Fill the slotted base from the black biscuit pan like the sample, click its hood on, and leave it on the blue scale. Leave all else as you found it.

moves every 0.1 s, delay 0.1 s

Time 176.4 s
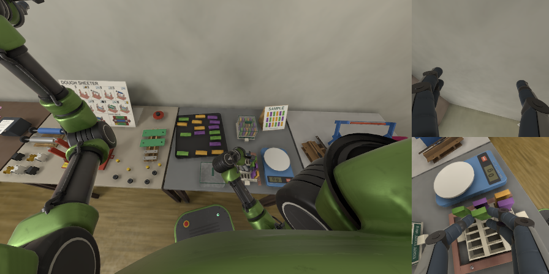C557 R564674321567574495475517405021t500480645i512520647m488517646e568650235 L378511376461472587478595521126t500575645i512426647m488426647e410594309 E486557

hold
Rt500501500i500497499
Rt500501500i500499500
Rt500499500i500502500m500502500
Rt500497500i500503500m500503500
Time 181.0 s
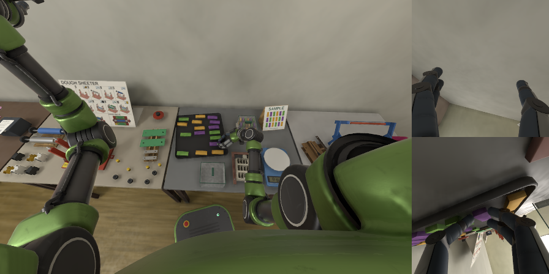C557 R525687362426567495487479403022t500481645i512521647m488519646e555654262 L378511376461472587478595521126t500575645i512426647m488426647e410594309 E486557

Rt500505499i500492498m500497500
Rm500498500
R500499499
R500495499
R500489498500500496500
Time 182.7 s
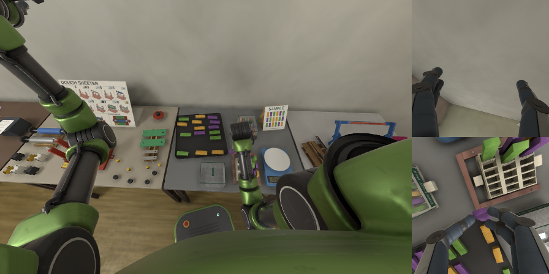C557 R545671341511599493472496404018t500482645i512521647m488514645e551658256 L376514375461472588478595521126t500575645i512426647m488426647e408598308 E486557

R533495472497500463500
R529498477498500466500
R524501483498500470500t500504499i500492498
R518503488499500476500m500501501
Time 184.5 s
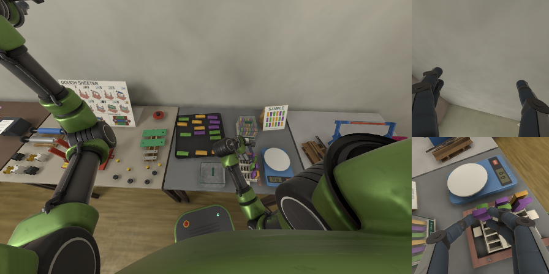C557 R564668332567574490475510404021t500481646i512521647m488517646e559653246 L378511376461472587478595521126t500575645i512426647m488426647e410594309 E486557

R500506497503500500500
R500506497504500500500
R501506497504500500500
R501506497504500500500
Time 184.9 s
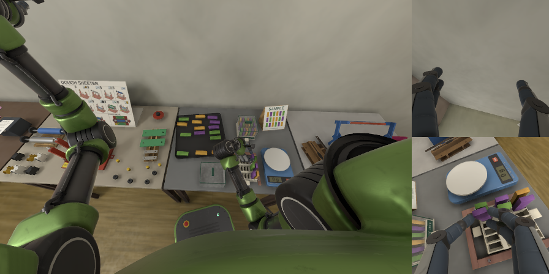C557 R564670332567574492475512404021t500481646i512521647m488517646e560653245 L378511376461472587478595521126t500575645i512426647m488426647e410594309 E486557

R501506496503500500500
R500506497503500500500
R500506498
hold
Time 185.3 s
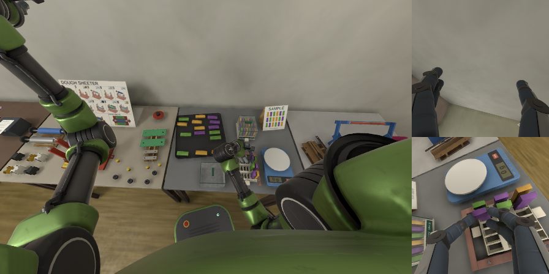C557 R564672331567574495475516405021t500481646i512521647m488517646e562653242 L378511376461472587478595521126t500575645i512426647m488426647e410594309 E486557

hold
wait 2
Rt500501499i500497499
Rt500501500i500499500
Rt500498500i500502500m500502500
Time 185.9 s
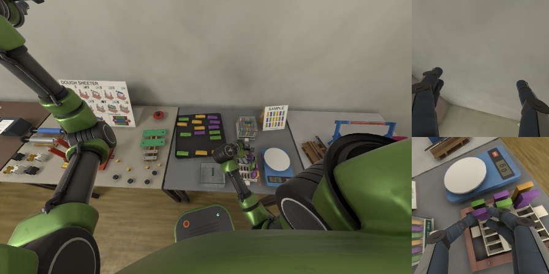C557 R564673331567574495475517405021t500481646i512521647m488517646e562652242 L378511376461472587478595521126t500575645i512426647m488426647e410594309 E486557

Rt500497500i500503500m500503500
Rt500496500i500504500m500505500
Rt500496500
Ri500500499
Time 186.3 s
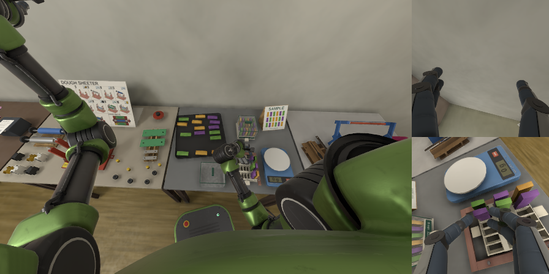C557 R564673331567574495475517405027t500478646i512524647m488520646e562652242 L378511376461472587478595521126t500575645i512426647m488426647e410594309 E486557

Ri500499500m500502501
R499498499i500499500
R496494498
R490488501500500502500
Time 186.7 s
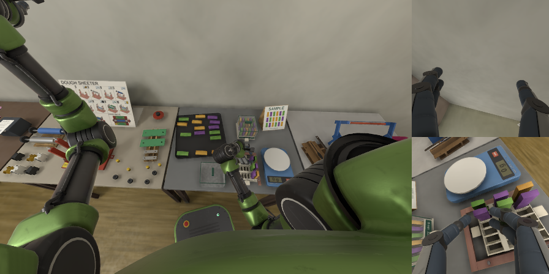C557 R564673331567574495475517405031t500475646i512524647m488523647e562653242 L378511376461472587478595521126t500575645i512426647m488426647e410594309 E486557

R481481505501500505500
R470479513501500512500
R459482520501500521500
R449488528501500528500
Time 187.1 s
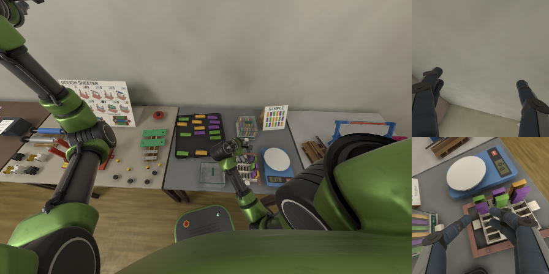C557 R557668333561579496473516405032t500475646i512524647m488523647e559654249 L378511376461472587478595521126t500575645i512426647m488426647e410594309 E486557

R441493534501499532500
R436496538501499534500
R433499540501499533500
R433501541501500533500
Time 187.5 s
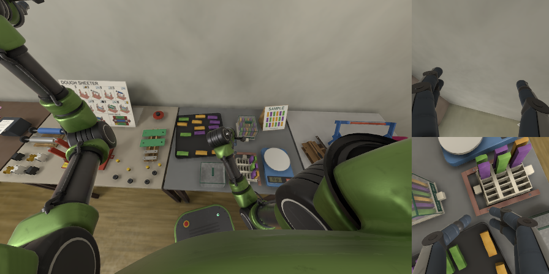C557 R539666343534594497471507405032t500475646i512524647m488523647e552654260 L378511376461472587478595521126t500575645i512426647m488426647e410594309 E486557

R432504541501500532500
R433506542501500532500
R433509542501500531500
R433511542502500532500
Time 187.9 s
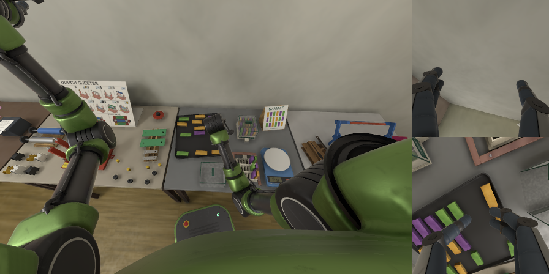C557 R514671355498600497469497405032t500475646i512524647m488523647e543656271 L376514375461472588478595521126t500575645i512426647m488426647e408598308 E486557

R434513541502500534500
R437515539502500535500
R444517536502500536500
R454518529502500534500
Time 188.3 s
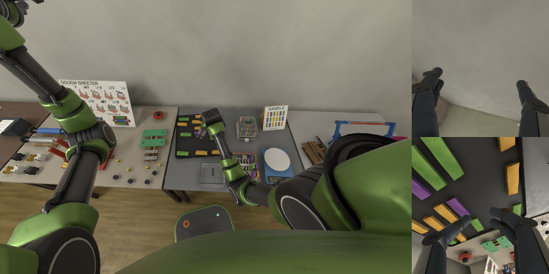C557 R491675369462593498473487405032t500475646i512524647m488523647e540654280 L376514375461472588478595521126t500575645i512426647m488426647e408598308 E486557

R466518522502500530500
R478516514501500524500
R487514508501500517500
R494511504501501511500
